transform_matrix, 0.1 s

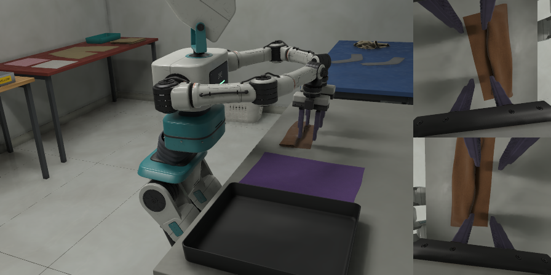R 460 114 40, -5 1 -100, 100 -8 -5, 44. L 468 258 41, -5 0 -100, -100 8 5, 44. Base. Camera 638 -1414 661, -34 86 -38, 94 35 -4
right matrix: 0.079 0.996 -0.050 0.460 0.997 -0.079 0.007 0.114 0.003 -0.050 -0.999 0.040; gripper: 0.044
left matrix: -0.078 -0.996 -0.049 0.468 -0.997 0.078 0.004 0.258 0.000 0.049 -0.999 0.041; gripper: 0.044
base: 0.000 0.000 0.000

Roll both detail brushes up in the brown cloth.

right matrix: 0.078 0.997 -0.008 0.465 0.997 -0.078 0.002 0.115 0.002 -0.008 -1.000 0.022
left matrix: -0.078 -0.997 -0.005 0.473 -0.997 0.078 -0.002 0.257 0.002 0.005 -1.000 0.022
